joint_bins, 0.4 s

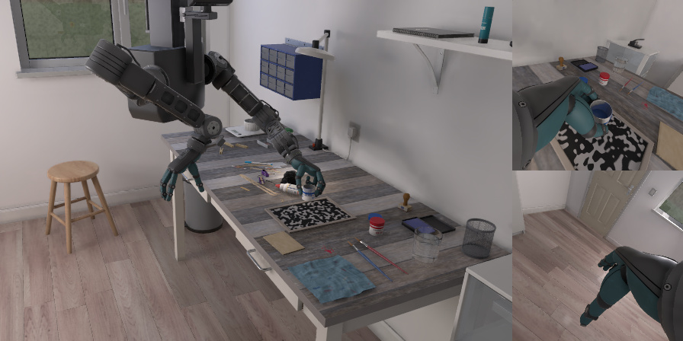R joints -33 122 10 135 -95 90 1, 318 -410 149, 9 -5 -99, -50 -87 0, 96, tips 15 -12 123, 21 106 124, 4 106 125, -13 107 122. L joints 45 17 -65 88 9 -52 106, 618 -83 85, 23 -66 -72, -94 -33 0, 37, tips 15 -20 124, 24 -71 125, 7 -73 126, -10 -43 56. Torso joints 378. Base. Camera 1076 -1535 772, -39 84 -37, 91 42 2

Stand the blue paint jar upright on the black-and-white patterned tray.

128 128 128 128 128 128 128 255 128 128 128 128 128 128 128 128 128 128 128 128 121 119 125 105 114 145 136 59 128 128 128 128 128 128 128 128 128 128 128 128 128 128 128 128
